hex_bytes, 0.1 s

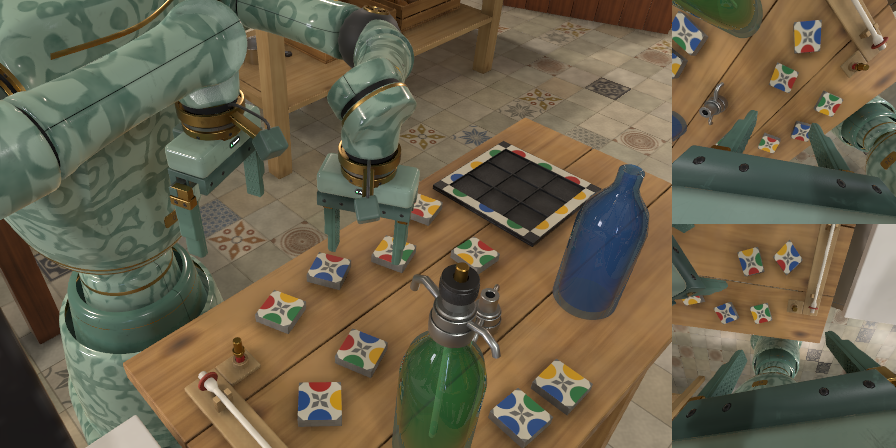R -129 458 549, 0 100 0, -44 0 -90, 110. L 34 528 567, -1 100 2, -96 -1 29, 72. Base. Camera 1465, 0 65 76, 100 1 0

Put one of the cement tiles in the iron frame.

80080080080080080000086C7C193C7FE801890587800800800
